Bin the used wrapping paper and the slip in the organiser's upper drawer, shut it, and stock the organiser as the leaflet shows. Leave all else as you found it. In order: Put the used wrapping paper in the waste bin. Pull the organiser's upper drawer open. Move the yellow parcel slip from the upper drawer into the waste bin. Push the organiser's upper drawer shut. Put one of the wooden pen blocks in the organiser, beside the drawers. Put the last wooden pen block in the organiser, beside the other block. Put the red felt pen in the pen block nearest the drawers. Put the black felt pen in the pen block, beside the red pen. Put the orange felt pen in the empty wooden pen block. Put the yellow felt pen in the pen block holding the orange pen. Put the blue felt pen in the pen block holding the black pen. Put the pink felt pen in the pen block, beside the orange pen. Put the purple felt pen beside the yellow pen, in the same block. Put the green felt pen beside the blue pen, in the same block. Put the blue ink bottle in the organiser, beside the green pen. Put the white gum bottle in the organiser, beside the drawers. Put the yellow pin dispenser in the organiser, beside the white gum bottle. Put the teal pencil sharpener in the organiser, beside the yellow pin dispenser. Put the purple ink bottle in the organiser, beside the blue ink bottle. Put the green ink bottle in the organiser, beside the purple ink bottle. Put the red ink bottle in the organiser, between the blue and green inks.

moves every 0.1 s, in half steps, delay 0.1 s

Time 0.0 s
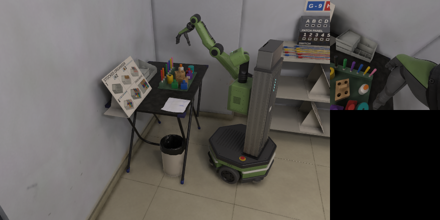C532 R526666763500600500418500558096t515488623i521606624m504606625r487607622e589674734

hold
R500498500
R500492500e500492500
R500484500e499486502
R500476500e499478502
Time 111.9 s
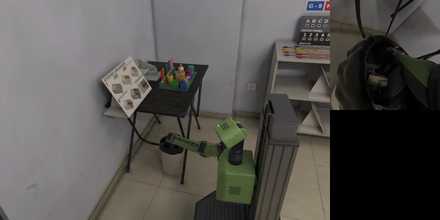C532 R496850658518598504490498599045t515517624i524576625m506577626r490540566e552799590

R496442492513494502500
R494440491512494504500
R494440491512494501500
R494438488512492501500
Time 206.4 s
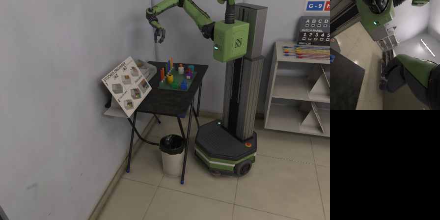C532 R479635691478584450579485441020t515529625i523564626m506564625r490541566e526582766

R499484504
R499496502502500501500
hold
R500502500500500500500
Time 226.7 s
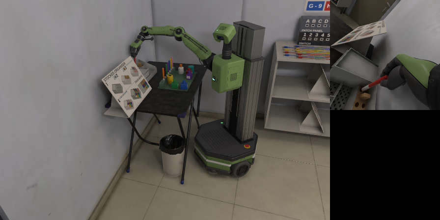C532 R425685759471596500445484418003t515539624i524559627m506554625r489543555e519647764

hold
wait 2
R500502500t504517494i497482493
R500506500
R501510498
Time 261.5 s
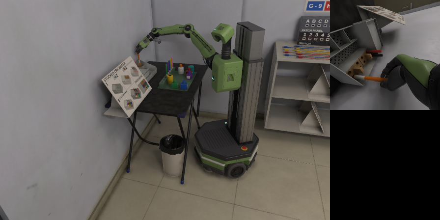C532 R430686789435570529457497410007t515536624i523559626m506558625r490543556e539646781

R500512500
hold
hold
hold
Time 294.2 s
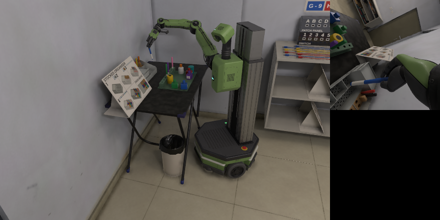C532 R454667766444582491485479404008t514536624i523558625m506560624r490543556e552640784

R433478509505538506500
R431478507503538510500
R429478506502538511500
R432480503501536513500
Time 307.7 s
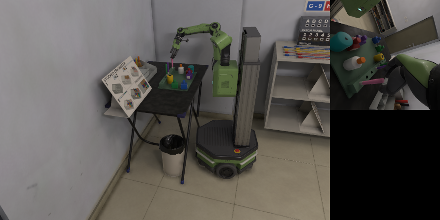C532 R503697774450586491501490400029t515524624i523568625m506569625r490541566e594650794

R500514500
R500504500
hold
hold
hold
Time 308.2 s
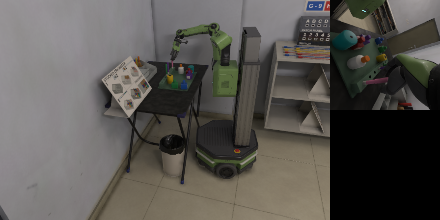C532 R503700774451586490505491401029t515524624i523568625m506569625r490541566e592651795

Rt500505500i500496500m500495500
hold
Rt500505500i500496500m500495500
Rt500504500i500496500m500495500
Rt500504500i500496500m500495500
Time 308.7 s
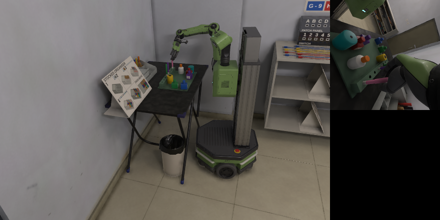C532 R503700774451586490505491401019t515530624i523564625m506563625r490541566e592651795

Rt500504500i500496500m500495500
Rt500504500i500496500m500495500
Rt500504500i500496500m500495500
Rt500499500i500495500m500500499
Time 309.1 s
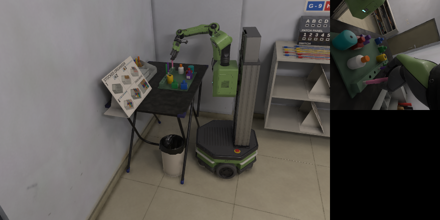C532 R503700774451586490505491401010t515534625i523559625m506558626r490541566e592651795

Ri500497500m500501499
Rt501507498i500499499m500497498
Rt501512497i500499499m500494499r500500497
R500492500499502502500t501508498i500500499m500496499
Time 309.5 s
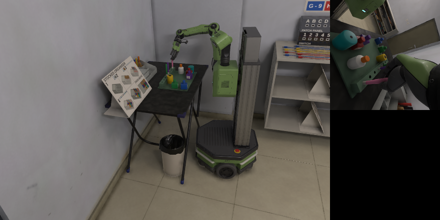C532 R503700774451586490505491401008t515534624i524557625m507557625r490541565e592651795

R500478500499506502500i499498499r500500497
R501466498500510500500t500507498i499496499m499496498r500500497
R501458498500512500500m499495498
R500460497500514500500r500500497
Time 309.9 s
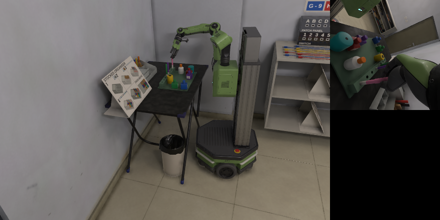C532 R503695774450586492500490400007t515535624i524558625m506557625r490541561e594649794

R501464498500512500500r500501498
R501474498500508500500r500501498
hold
hold
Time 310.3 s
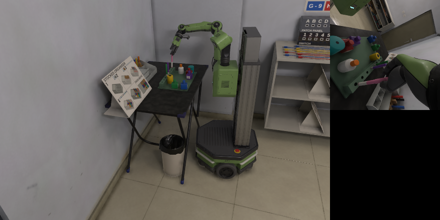C532 R503689774449586496492490401007t515535624i524558625m506556625r490542558e597647792

hold
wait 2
R498496499
R498482499e500482500
R500464500e500466500
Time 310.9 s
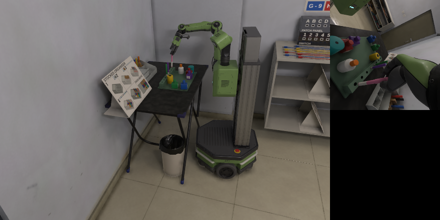C532 R503688774449586495492490401007t515535624i524558625m506556625r490542558e597646792

R500452500e501456498
R498446499e502450497
R498448499e501452498
R498458499e499456502
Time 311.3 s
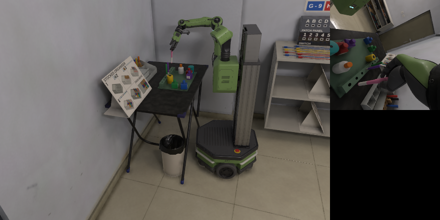C532 R503678774449586496492491401007t515535624i524558625m506556625r490542558e597637792

R498476499
R498494499500500500500
R500500500
hold
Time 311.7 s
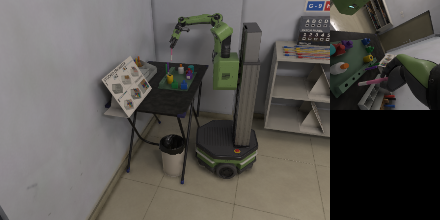C532 R503674774449586496492490401007t515535624i524558625m506556625r490542558e597631792

hold
hold
B500500504
B500500516
B500500534
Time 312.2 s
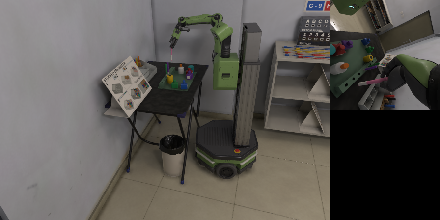C532 R503674774449586496492490401007t515535624i524558625m506556625r490542558e597632792

B500500551
R500502497 B500500563
B500500568
R500500497 B500500568
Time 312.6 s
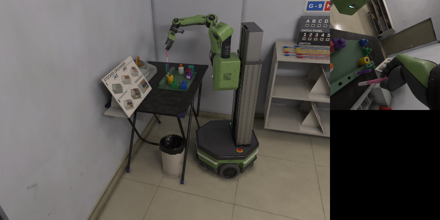C532 R492674759450586489505490401007t515535624i524558625m506556625r490542558e583632789

B500500562
B500500551
B500500536
R502498501 B500500517
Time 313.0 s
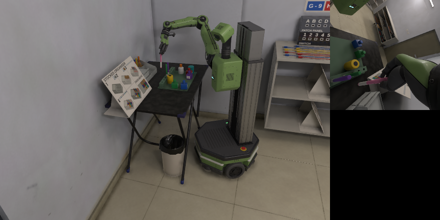C532 R480674737453586480523491403007t515535624i524558625m506556625r490542558e564631783

hold
R500498503
hold
hold
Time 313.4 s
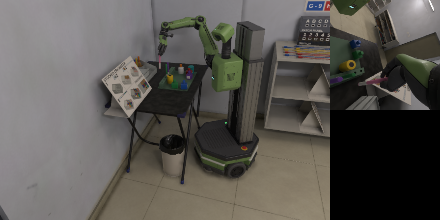C532 R479674733453586479526490404007t515535624i524558625m506556625r490542558e561632781

hold
R490488510500506500500t500508498i499495498m500495498r500501499
R475478524501514498500t500513496i498493497m500493496
R458474539501524496500
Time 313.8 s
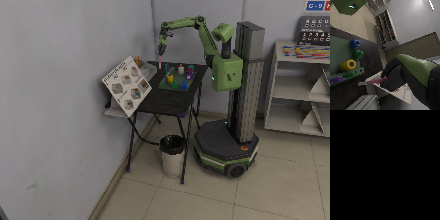C532 R478673734453586479525490404007t515535624i524558625m506556625r490542558e561631781

R444476548499530494500t500514496r499501499
R437478558500534493500
R433482563500536493500t501515495i499493498
R435486564500538493500t501517494i499492497m499492497
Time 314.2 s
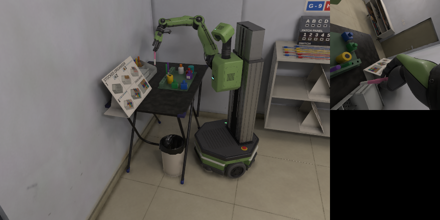C532 R467668745454588489504490401006t515535625i523557625m506555624r489543556e557630778

R437488565499538494500t502519493i499491497m499491496
R438490567499538494500t502519493
R440492568502538494500i498490496
R443494567502536494500
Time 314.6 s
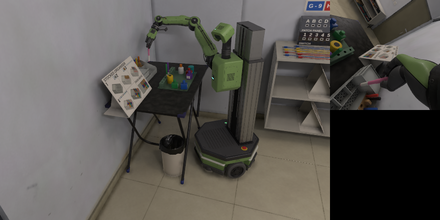C532 R455666759457590500477489403005t515536624i524557625m506554625r489543556e548631775

R447494568501536496500
R449496569501538498500
R451496569501538498500
R456496562503536500500
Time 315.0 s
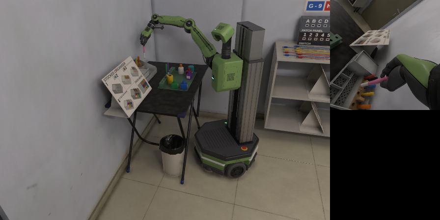C532 R444665774462592511452491413004t515536624i524557625m506554625r489543556e538635771

R463496555503532500500
R473494542503526500500
R482494529502518501500t501515495i498491497m500493497r500500499
R490496515t501512496i498492497m500494497
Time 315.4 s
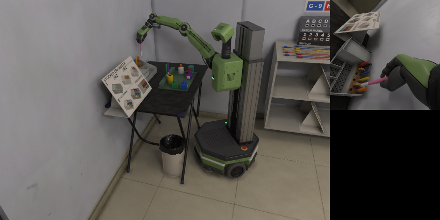C532 R437664786467592520433492426004t515536624i524557625m506554625r489543556e530640768

R497498505502504501500
hold
R498500499t501513496
hold
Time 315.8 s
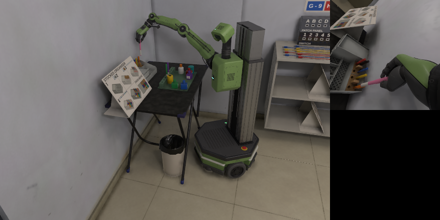C532 R436664788467592522430492429005t515536624i523557625m506554625r489543555e528641767

hold
R500502497500502497500
R496506495499506494500
R495518497499504494500
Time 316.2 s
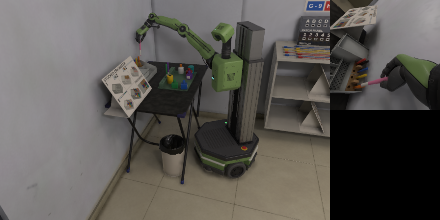C532 R436664788468592522430493429005t515535624i523557625m506554625r489543555e528642767

R497532498499498494500
R500544500500494497500
R500550500500490500500
R501554498499490502500
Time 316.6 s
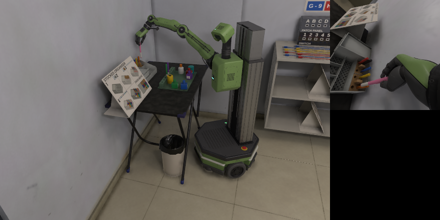C532 R435670787471593522430495429005t515535624i523557625m506554625r489543555e527643767

R503554500500492500500
R502550501500494500500
R500544500500494500500
R501526498
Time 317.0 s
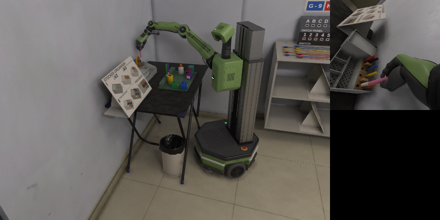C532 R435681787470593519434494425005t515535624i523557625m506554625r489543555e529644772

hold
hold
hold
hold
hold
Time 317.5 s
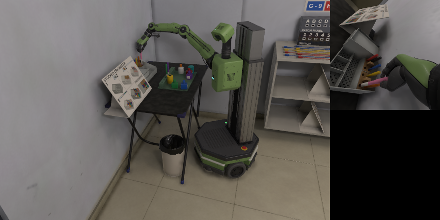C532 R435685787469593519436494424005t515535624i523557625m506554625r489543555e530645773

R498500499501502498500
R498502499
R498504499500502497500
R500508500
R500510500
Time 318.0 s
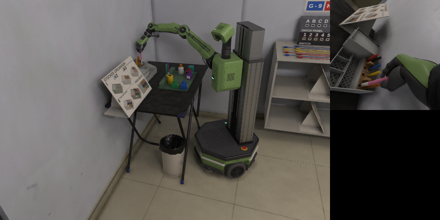C532 R435685787471594519435495424005t515535624i523557625m506554625r489543555e529645772

R500514500500498500500
R500512500
R500506500
hold
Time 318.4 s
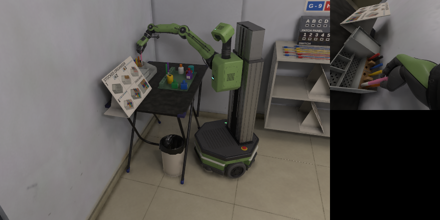C532 R435688787471594519435495424005t515535624i523557625m506554625r489543555e529646773

hold
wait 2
R501518498
R501536498501498498500
R500546500
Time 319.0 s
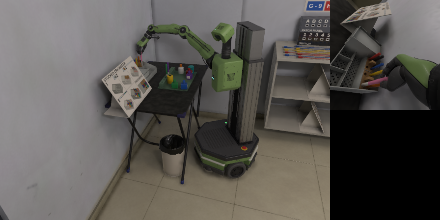C532 R435690787471594519435495424005t515535624i523557625m506554625r489543555e529646773

R500544500500498500500
R501538498
R500526500
R500514500
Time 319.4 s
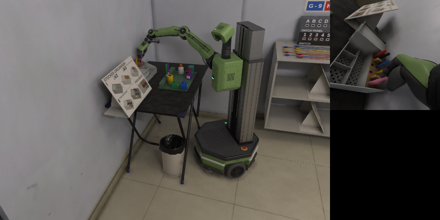C532 R435699787471594519436496423005t515535624i523557625m506554625r489543555e530648775

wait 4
Rt501507498i499496499m500497499
Rt499500500i500499500m500499500
Rt500498500i500501500m500501500
Rt500497500i500503500m500503500
Rt500497500i500504500m500504500
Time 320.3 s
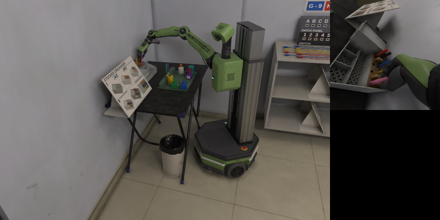C532 R435700787471594519436496423008t514533625i524558625m506554625r489543555e530649776

Rt500495500i500507500m500509500r500499502
Ri500504500m500508500r500499505
Ri500503500r500499506
Rr501499505
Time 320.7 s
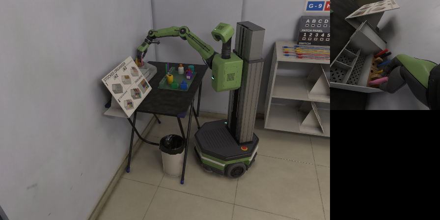C532 R435700787471594519436496423020t514529625i524564625m506563625r489542558e530649776

Rt501500500r501499505
R500490500r500498504
R500470500r500499503
R501456498
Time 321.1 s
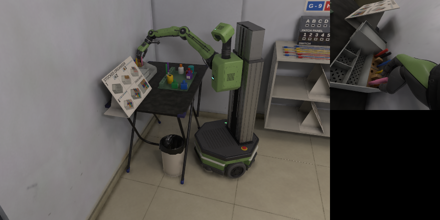C532 R435700787471594519436496423022t515528625i524565625m506565625r490541565e530649776

R506452495500496500500
R514460488501488498500
R528472478500478497500
R539482469498468499500
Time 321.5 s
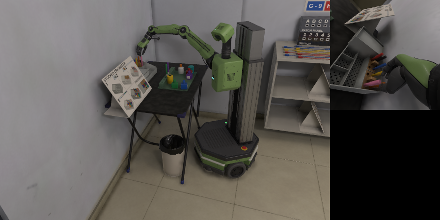C532 R436691786471594518439496421022t515528625i524565625m506565625r490540566e530646774

R547486465497464500500
R549486466497462500500
R550486464497462500500
R550488464497462500500
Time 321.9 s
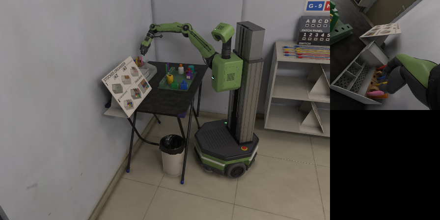C532 R445687779467594509460495409022t515528625i524565625m506565625r490540566e535643777

R549490466496462502500
R548490467495462504500
R549490466495462504500
R549492469494462505500
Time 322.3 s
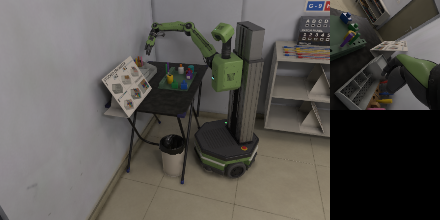C532 R455685771464593498487492401022t515528625i524565625m506565625r490540566e541642779

R548494470495464507500
R548494470495464507500
R548494470495464507500
R548496470493464507500
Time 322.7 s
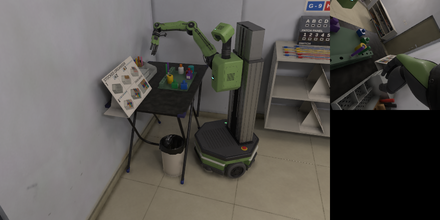C532 R464683764462591485514489402022t515528625i524565625m506565625r490540566e545641782

R548498473493464507500
R548498473493462510500
R546500474493464510500
R546502476491464509500
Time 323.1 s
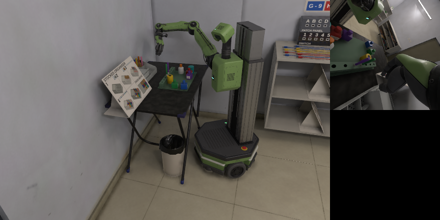C532 R474682758462588470540486409022t515528625i524565625m506565625r490540566e549642785

R546504476490464507500
R545508478490464507500
R542512478490464507500
R539518479488466506500
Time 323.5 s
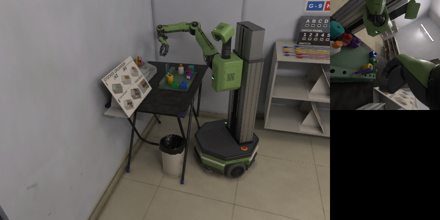C532 R484683752466583455563485424022t515528625i524565625m506565625r490540566e552643787

R535524481488468506500
R530528485488474504500
R520532489490480500500
R512526494493488500500
